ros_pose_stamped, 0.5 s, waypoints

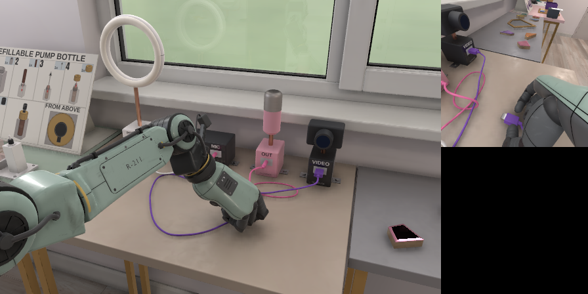R 473 347 13, 9 46 -89, 80 -57 -21, 15, tips 22 32 128, 23 80 130, 8 52 89, -13 48 80. Base. Camera 313 -322 514, 17 88 -44, 98 -19 -1
pose: {position: {x: 0.4725, y: 0.3472, z: 0.0129}, orientation: {x: -0.873, y: -0.425, z: -0.144, w: 0.191}}
gripper: {position: 0.0148}
thumb: {thumb_x: 0.0220, thumb_y: 0.0321, thumb_z: 0.1285}
index: {index_x: 0.0232, index_y: 0.0798, index_z: 0.1303}
middle: {middle_x: 0.0079, middle_y: 0.0522, middle_z: 0.0895}
ring: {ring_x: -0.0134, ring_y: 0.0483, ring_z: 0.0801}
base: {forward: 0.0000, left: 0.0000, turn_left: 0.000}

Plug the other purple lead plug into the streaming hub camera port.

pose: {position: {x: 0.4739, y: 0.3476, z: 0.0047}, orientation: {x: -0.875, y: -0.417, z: -0.140, w: 0.200}}
gripper: {position: 0.0150}
thumb: {thumb_x: 0.0220, thumb_y: 0.0316, thumb_z: 0.1276}
middle: {middle_x: 0.0078, middle_y: 0.0523, middle_z: 0.0889}
ring: {ring_x: -0.0134, ring_y: 0.0483, ring_z: 0.0802}
